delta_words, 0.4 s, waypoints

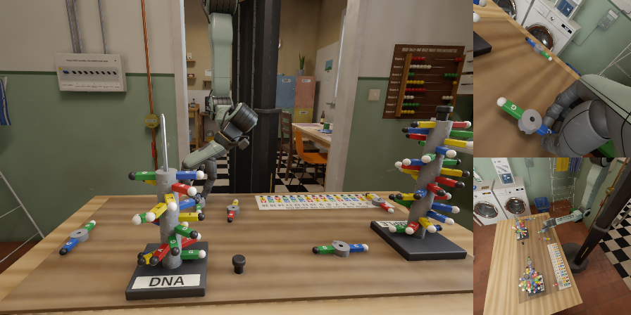R -111 294 656, -5 100 -1, -99 -5 -16, 9, tips 19 42 148, 30 70 150, 8 70 149, -13 49 71. Base. Camera 342, 0 26 96, 100 -1 0

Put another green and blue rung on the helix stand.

R left 16 up 77 near 43 ccw 20 close 9t501506498i500497499m499497499r500502496 B500500500
